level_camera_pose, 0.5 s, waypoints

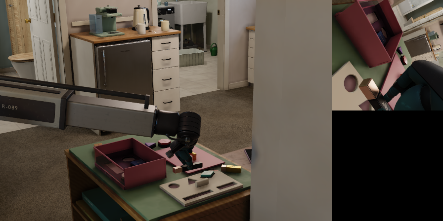R 52 644 1427, 33 91 24, -50 -5 86, 0, tips 15 36 121, 16 63 122, 7 33 70, -8 29 64, -16 31 56. Base. Camera 1554, -1 30 95, 100 3 0
R513661607533591524450495586000t500500500i500500500m500500500r500500500l500500500 B500500500

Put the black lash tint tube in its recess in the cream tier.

R521674594532592525446496584000t501512496i502490498r500500499l501500500
